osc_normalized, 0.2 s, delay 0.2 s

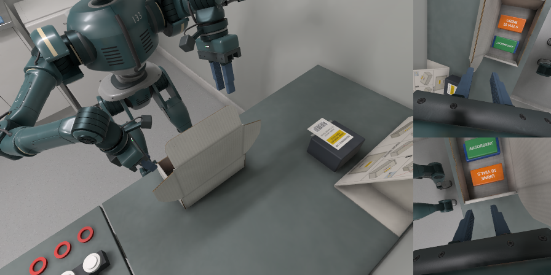R 506 -161 174, 0 31 -95, 100 1 0, 33. L 542 89 314, 32 -7 -95, -95 -1 -32, 33. Base. Camera 930 -199 701, -56 30 -77, 59 80 -11

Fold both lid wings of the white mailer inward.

[0.224, -0.065, 0.152, -0.066, 0.009, -0.002, 0.40, 0.164, 0.146, -0.166, -0.061, 0.149, -0.013, 0.40, 0.000, 0.000, 0.000]
